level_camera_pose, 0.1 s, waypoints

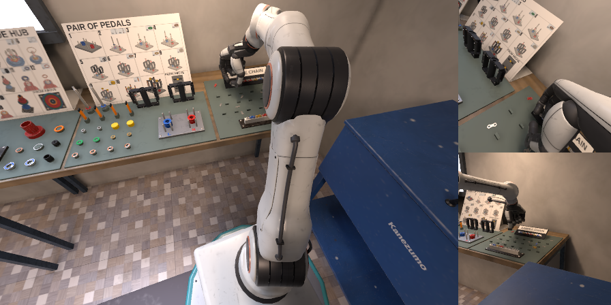R 0 460 749, -5 100 -2, -57 -1 82, 7, tips 24 46 155, 25 87 157, 9 62 105, -14 57 94, -30 56 84. Base. Camera 510, -1 78 62, 100 1 0
R500615437495600498443499582007t500500500i500500500m500500500r500500500l500500500 B500500500

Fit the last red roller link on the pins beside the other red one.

R491615451494600499435497576007r500500499l499501498
